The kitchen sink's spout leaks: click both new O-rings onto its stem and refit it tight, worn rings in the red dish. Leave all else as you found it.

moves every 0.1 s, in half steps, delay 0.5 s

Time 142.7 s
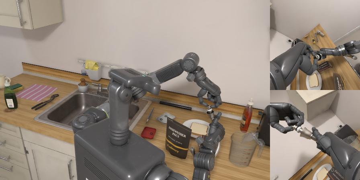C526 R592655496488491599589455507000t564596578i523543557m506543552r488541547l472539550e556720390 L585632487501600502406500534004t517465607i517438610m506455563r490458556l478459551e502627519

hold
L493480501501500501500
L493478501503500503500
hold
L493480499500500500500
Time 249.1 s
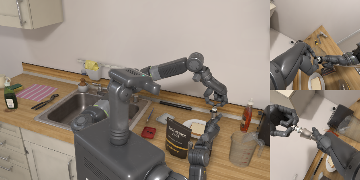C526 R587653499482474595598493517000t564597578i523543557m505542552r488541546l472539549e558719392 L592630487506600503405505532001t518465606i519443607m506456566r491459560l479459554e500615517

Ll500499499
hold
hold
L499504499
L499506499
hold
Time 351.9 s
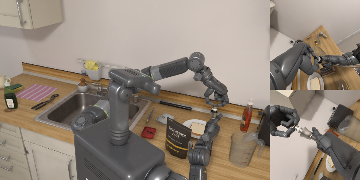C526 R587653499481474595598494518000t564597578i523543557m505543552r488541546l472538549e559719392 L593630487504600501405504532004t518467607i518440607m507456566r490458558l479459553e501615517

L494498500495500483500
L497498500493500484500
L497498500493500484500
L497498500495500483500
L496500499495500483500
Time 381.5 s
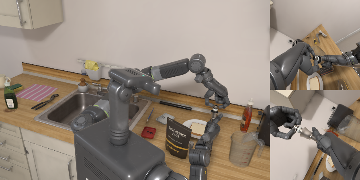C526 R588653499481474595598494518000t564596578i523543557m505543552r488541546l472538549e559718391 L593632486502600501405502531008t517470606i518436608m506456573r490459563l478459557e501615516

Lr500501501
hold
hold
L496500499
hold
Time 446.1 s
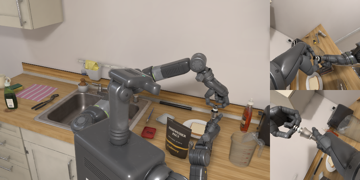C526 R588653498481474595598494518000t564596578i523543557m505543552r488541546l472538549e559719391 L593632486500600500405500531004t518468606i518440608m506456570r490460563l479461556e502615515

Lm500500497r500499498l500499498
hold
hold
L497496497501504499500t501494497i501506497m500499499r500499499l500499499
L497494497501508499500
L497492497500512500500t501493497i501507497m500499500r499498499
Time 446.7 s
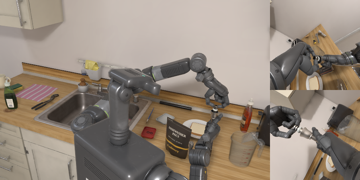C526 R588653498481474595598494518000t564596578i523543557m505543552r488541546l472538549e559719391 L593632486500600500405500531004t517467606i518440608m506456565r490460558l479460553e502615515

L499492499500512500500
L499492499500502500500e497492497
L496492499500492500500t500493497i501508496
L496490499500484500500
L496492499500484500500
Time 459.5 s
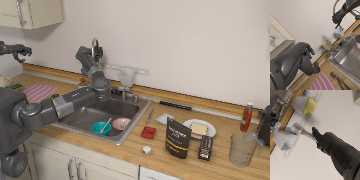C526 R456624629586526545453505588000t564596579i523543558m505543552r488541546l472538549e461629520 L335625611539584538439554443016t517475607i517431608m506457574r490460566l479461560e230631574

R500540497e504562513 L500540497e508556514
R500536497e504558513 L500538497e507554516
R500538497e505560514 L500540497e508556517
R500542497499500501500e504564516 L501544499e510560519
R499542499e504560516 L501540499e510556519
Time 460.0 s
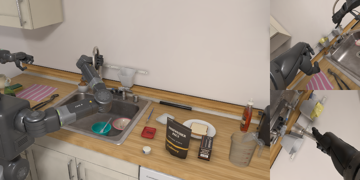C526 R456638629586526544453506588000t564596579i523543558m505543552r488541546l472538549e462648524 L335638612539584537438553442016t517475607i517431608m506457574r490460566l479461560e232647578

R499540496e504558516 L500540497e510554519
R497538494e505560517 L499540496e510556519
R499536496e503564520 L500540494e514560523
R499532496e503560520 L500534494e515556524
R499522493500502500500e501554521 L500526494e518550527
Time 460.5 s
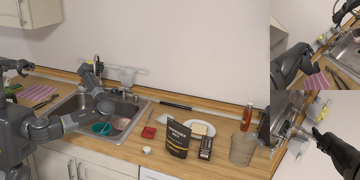C526 R457648629586526544453506588000t564596579i523543558m505543552r488541546l472538549e463665528 L335649612539584537438554442016t517475607i517431608m506457574r490460566l479461560e234663582

R497508489e500542520 L499512493501500499500e519538526
R496494490e500522511 L499498493e514520517
R496490490l499501498
L499496496
R499498493
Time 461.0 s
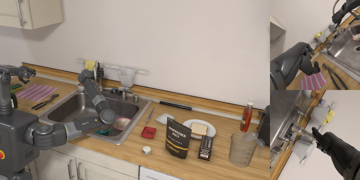C526 R457660630586527544453506588000t564596579i523544558m505543552r488541547l472538549e464681532 L335660612539584537438554442016t517475607i517431608m506457574r490460566l479461560e237677588

hold
R501502501
R504502507
R511504520
R517506537
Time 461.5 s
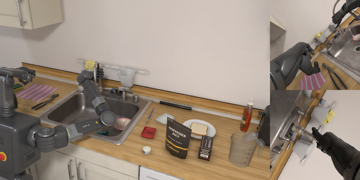C526 R456660628586526543454505589000t564596579i523544559m506543552r488541547l471538549e464686536 L335661611540584538439555443016t517475607i517431608m506457574r490460566l479461560e240682591

R522510554500500500500
R526512567
R532512573
R533510574
R532510573
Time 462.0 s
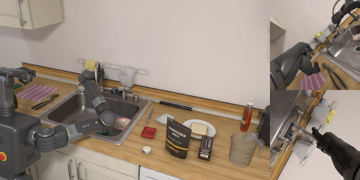C526 R458661632586526544453505588000t564596579i523544558m506543552r488541546l471538548e463687536 L335661611539584537439554443016t517475607i517431608m506457574r490460566l479461560e240682591

R530512574
R529514570
R526516561
R521520547
R514522531
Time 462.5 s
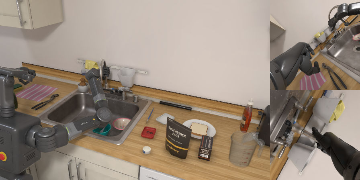C526 R465664650586526544454505589000t564596579i523544558m506543552r488541546l471538548e457686544 L335661611539584537439554443016t517475607i517431608m506457574r490460566l479461560e240682591

R507526516
R501526504
R501522499
R501514496
R501508496
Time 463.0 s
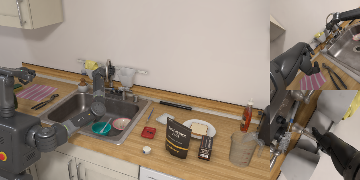C526 R472668666586526543454505589000t564596579i523544558m506543552r488541546l471538548e447683553 L335661611539584537439554443016t517475607i517431608m506457574r490460566l479461560e240682591

R500502497
hold
hold
hold
R499500487
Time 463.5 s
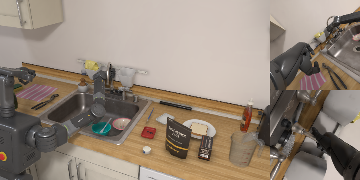C526 R473675668586525544453505588000t564596579i523544558m506543552r488541546l471538548e446686554 L335661611539584537439554443016t517475607i517431608m506457574r490460566l479461560e240682591

R499504482
R502508484
R501508493
R500506497
R500504497
R500504497
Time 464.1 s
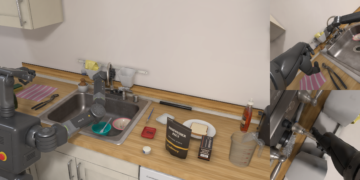C526 R472676668586525544453505588000t564596579i523544558m506543552r488541546l471538548e447686553 L335661611539584537439554443016t517475607i517431608m506457574r490460566l479461560e240682591

R500504497
R500506497
R500508497
R500508497
R500508497
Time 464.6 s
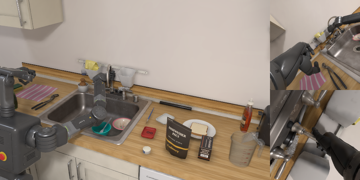C526 R472678666586525544453505588000t564596579i523544558m506543552r488541546l471538548e448689552 L335661611539584537439554443016t517475607i517431608m506457574r490460566l479461560e240682591

R500506497
R500508497
R500512497499500501500
R500514497l500502498
R500514500499500501500
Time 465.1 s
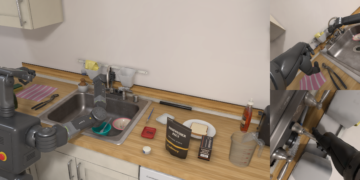C526 R473680666586525544453505588000t564596579i523544558m506543552r488541546l471538548e448690551 L335661611539584537439554443016t517475607i517431608m506457574r490460566l479461560e240682591

hold
hold
R499508499
hold
R499510499
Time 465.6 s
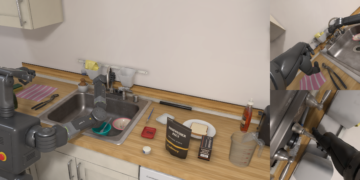C526 R472681666586526544453505588000t564596579i523544558m506543552r488541546l471538548e449691551 L335661611539584537439554443016t517475607i517431608m506457574r490460566l479461560e240682591

R497512491l500501498
R499518493
R499520493
hold
hold
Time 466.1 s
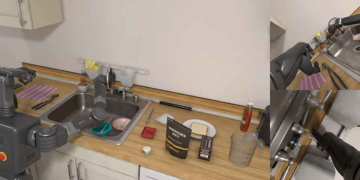C526 R473682667586527543454506588000t564596579i523543557m505543552r488541546l472538548e448690552 L335661612539584537439554442016t517475607i517431608m506457574r490460566l479461560e240682591

R501520501
R503518506
R503522506
R504524504
R503524503
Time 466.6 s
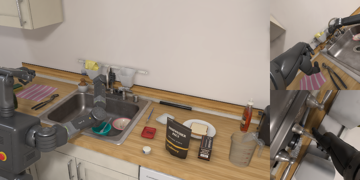C526 R472683667586528543454506589000t564596579i523543558m505543552r488541546l472538547e448690552 L335661611539584537439554443016t517475607i517431608m506457574r490460566l479461560e240682591

hold
hold
R504528501
R504530501
hold
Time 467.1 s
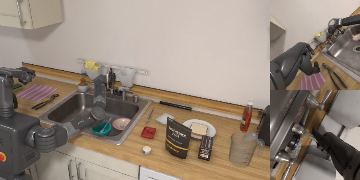C526 R473683667585528544453505588000t564596579i523543557m505542551r488541546l472538547e447690552 L335661611540584538439555443016t517475607i517431608m506457574r490460566l479461560e240682591

R506530503
hold
hold
R504532501
R504536501
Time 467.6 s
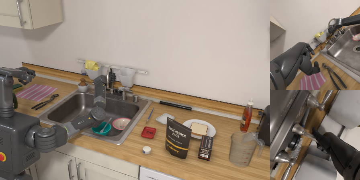C526 R473683667585528545452505588000t564596579i523543557m505542551r488541546l472538547e447691552 L335661611540584538439555443016t517475607i517431608m506457574r490460566l479461560e240682591

R506538503
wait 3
R504530501
R504522501
R503514500503504494500
R501506499503508494500
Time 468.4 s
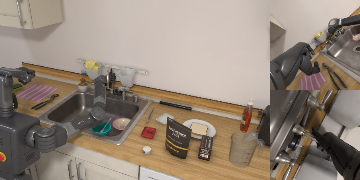C526 R473684667585528545452505588000t564596579i523543557m505542551r488541546l472538547e447691552 L334661611540584538439555443016t517475607i517431608m506457574r490460566l479461560e240682591

R500502497501516496500
R500502494503522497500
R500502492504524496500
R500502492503526497500
R501504493501522499500
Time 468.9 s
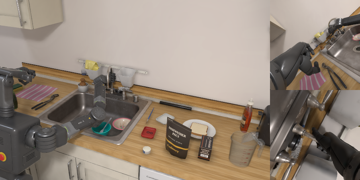C526 R473684667586528543453505588000t564596579i523543557m505542551r488541546l472538547e447691552 L335661611539584537439554443016t517475607i517431608m506457574r490460566l479461560e240682591

R500504494503518497500
hold
R501504499503506500500
hold
hold
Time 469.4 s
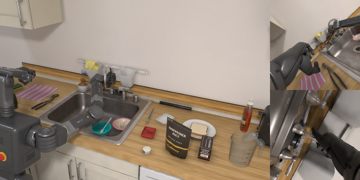C526 R473683665592527529468506594000t565596579i523543557m505542551r488541546l472538547e443690555 L335661611539584538439554443016t517475607i517431608m506457574r490460566l479461560e240682591

R501498499499500501500
hold
hold
hold
hold
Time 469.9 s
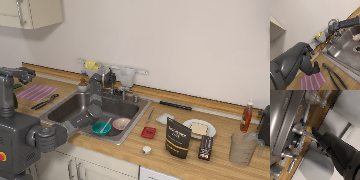C526 R473683664593527523474506597000t565596579i523543557m505542551r488541546l472538547e441689557 L335661611539584538439554443016t517475607i517431608m506457574r490460566l479461560e240682591

R500496497499500501500
hold
hold
hold
R500496497499500501500
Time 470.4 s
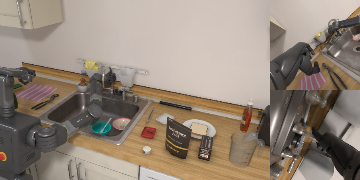C526 R473683664593528524474507596000t565596579i523543557m506542551r488541546l472538547e441689557 L335661611539584537439554443016t517475607i517431608m506457574r490460566l479461560e240682591

hold
hold
hold
R501498496501500501500i500501496m500503497r499502498
Ri500500504m500499506r500498507l500500506
Ri499506527m499502531r501500529l500504525
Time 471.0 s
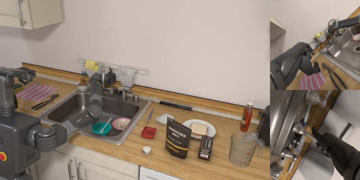C526 R473683665593528524473508596000t565596579i523543557m506542552r488541546l472538547e441689557 L335661611539584537439554443016t517475607i517431608m506457574r490460566l479461560e240682591

Ri500530545m499525553r500519551l498522539
Ri501539539m500545550r499538549l497529534
Rt500500501i501533519m500539528r498534528l497523517
Ri501515504m500520508r499518509l498510505
R501498496i500503501m500506501r499509502l499506502
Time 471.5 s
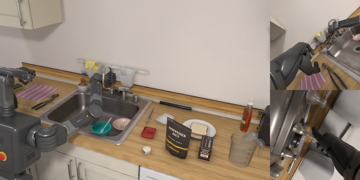C526 R473683664593528524473507596000t565596579i523542560m506541554r488539550l472537551e442689556 L335661611539584537439554443016t517475607i517431608m506457574r490460566l479461560e240682591

Rt499500500l499504501
hold
hold
hold
R490502498516508493500
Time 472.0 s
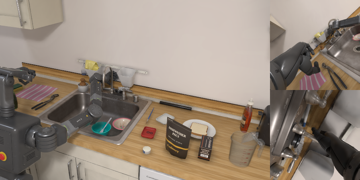C526 R473683665593529524473508596000t565596580i523581605m505582611r487574605l469565591e441689557 L335661611539584537439554443016t517475607i517431608m506457574r490460566l479461560e240682591

R477502500524512490500
R463502500517508495500
R458490494509502497500
R458490483
R461490474
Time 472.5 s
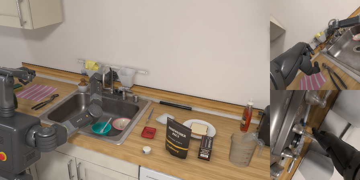C526 R473683664593528523474507596000t564596580i523580605m505584611r486578605l468568591e441689556 L335661611539584537439554443016t517475607i517431608m506457574r490460566l479461560e240682591

R465490470
R465488470
R462488470
R464488471
R468490476
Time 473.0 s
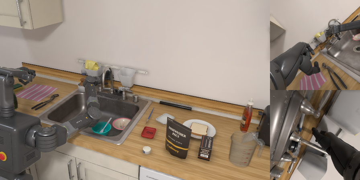C526 R463682663595521522478497598000t564596580i523580605m505584611r486578605l468568591e440694557 L335661611540584537439554443016t517475607i517431608m506457574r490460566l479461560e240682591

R478492480
R487496487
hold
hold
R501498499
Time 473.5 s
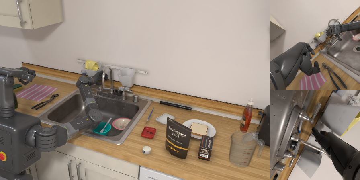C526 R454680656595521522478497598000t564596580i523580605m505584611r486578605l468568591e441697555 L335661611539584537439554443016t517475607i517431608m506457574r490460566l479461560e240682591

hold
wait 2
R501496499
hold
R501498499
hold
